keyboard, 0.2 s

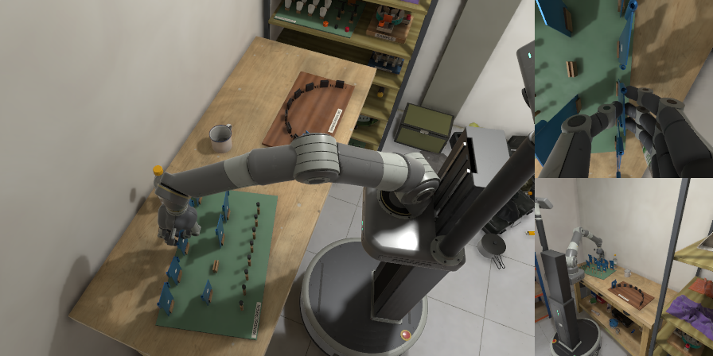R -281 1202 584, -13 99 1, -98 -13 14, 0, tips 0 -13 176, 30 9 178, 0 8 177, -30 12 178. Base. Camera 1338, 0 83 55, 100 0 0

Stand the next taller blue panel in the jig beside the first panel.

> r22 index 0 -2 -1 ring 0 -1 0
